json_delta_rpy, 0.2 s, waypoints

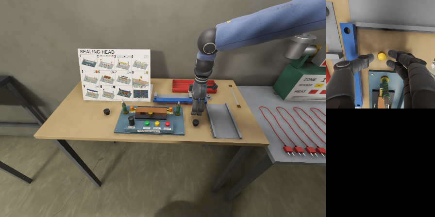R 684 -223 40, 0 0 -100, -99 12 0, 35, tips 0 -29 176, 15 29 178, -15 28 178. Base. Head -4 43. Camera 139 -11 574, 72 -5 -69, -7 -100 0

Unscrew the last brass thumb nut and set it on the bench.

{"arm": {"position": {"x": -0.8, "y": 0.7, "z": 15.0}, "rotation": {"roll": 0.1, "pitch": 0.1, "yaw": -3.1}, "thumb": {"thumb_x": 0.0, "thumb_y": -0.1, "thumb_z": 0.0}, "index": {"index_x": 0.0, "index_y": -0.1, "index_z": 0.1}, "middle": {"middle_x": 0.0, "middle_y": 0.3, "middle_z": -0.3}}}
